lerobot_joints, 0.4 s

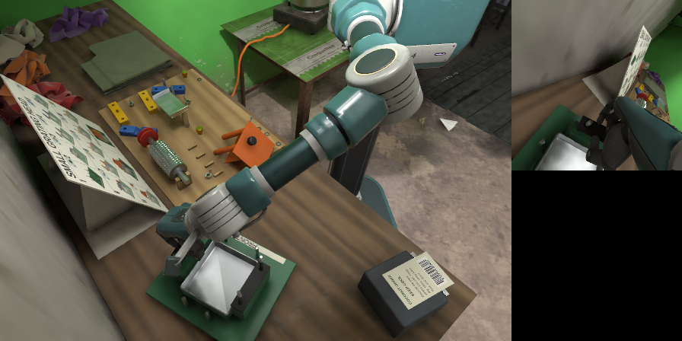R joints 100 4 118 70 31 52 -101, 485 -569 896, 2 1 -100, -58 -81 -2, 13, tips 17 27 106, 18 66 108, 6 45 63, -10 43 56, -22 41 51. Torso joints 666. Base. Camera 838 -437 1556, -64 4 -77, 8 100 -2
{"j1.pos": 99.6, "j2.pos": 4.0, "j3.pos": 118.2, "j4.pos": 69.9, "j5.pos": 30.9, "j6.pos": 52.5, "j7.pos": -101.3, "grip.pos": 13, "thumb_x.pos": 16.8, "thumb_y.pos": 27.3, "thumb_z.pos": 106.4, "index_x.pos": 17.6, "index_y.pos": 65.6, "index_z.pos": 108.2, "middle_x.pos": 6.4, "middle_y.pos": 44.9, "middle_z.pos": 63.0, "ring_x.pos": -9.9, "ring_y.pos": 43.1, "ring_z.pos": 56.1, "little_x.pos": -21.8, "little_y.pos": 41.4, "little_z.pos": 50.8, "t1.pos": 666.4, "forward.pos": 0.0, "left.pos": 0.0, "turn_left.pos": 0.0}

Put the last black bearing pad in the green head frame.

{"j1.pos": 99.9, "j2.pos": 3.8, "j3.pos": 118.1, "j4.pos": 70.3, "j5.pos": 30.9, "j6.pos": 52.3, "j7.pos": -101.4, "grip.pos": 0, "thumb_x.pos": 17.5, "thumb_y.pos": 31.1, "thumb_z.pos": 104.3, "index_x.pos": 18.8, "index_y.pos": 58.4, "index_z.pos": 104.7, "middle_x.pos": 6.4, "middle_y.pos": 44.4, "middle_z.pos": 63.6, "ring_x.pos": -10.0, "ring_y.pos": 43.3, "ring_z.pos": 56.0, "little_x.pos": -21.4, "little_y.pos": 41.4, "little_z.pos": 50.7, "t1.pos": 666.7, "forward.pos": 0.0, "left.pos": -0.1, "turn_left.pos": 0.0}
